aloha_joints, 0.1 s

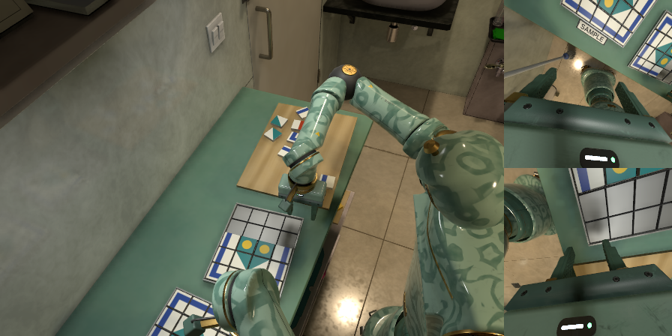R joints 118 43 -96 123 -113 105 -36, 437 -157 915, 0 1 -100, 99 -15 0, 52. L joints 151 48 -111 102 164 -121 93, 477 250 1087, 1 0 -100, 1 -100 0, 110. Torso joints 200. Base. Camera 391 454 1801, 17 -64 -75, -98 -18 -8
[2.644, 0.836, -1.936, 1.783, 2.859, -2.119, 1.629, 1.00, 2.064, 0.759, -1.677, 2.144, -1.975, 1.841, -0.629, 0.47, 0.200, 0.000, 0.000, 0.000]

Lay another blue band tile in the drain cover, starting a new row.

[2.645, 0.835, -1.936, 1.783, 2.859, -2.119, 1.629, 1.00, 2.093, 0.923, -1.700, 2.244, -1.981, 1.858, -0.702, 0.47, 0.200, 0.000, 0.000, 0.000]
